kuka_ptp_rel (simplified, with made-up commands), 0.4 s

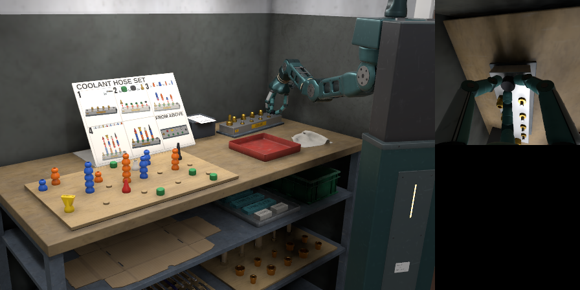R joints -6 66 43 1 -60 -166, 765 96 63, 15 19 -97, -99 8 -13, 25, tips 0 -20 154, 19 11 153, -18 10 153. Torso joints 558. Base. Camera -1182 781 548, 93 -20 -31, -21 -98 2

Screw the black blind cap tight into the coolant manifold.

PTP_REL {A1 -2.05, A2 -0.93, A3 2.17, A4 -11.17, A5 -2.23, A6 13.99}
GRIP(6.1)
SET_thumb({thumb_x 0.0, thumb_y 26.4, thumb_z -16.8})
SET_index({index_x -32.6, index_y -18.8, index_z -25.5})
SET_middle({middle_x 32.0, middle_y -18.7, middle_z -26.1})
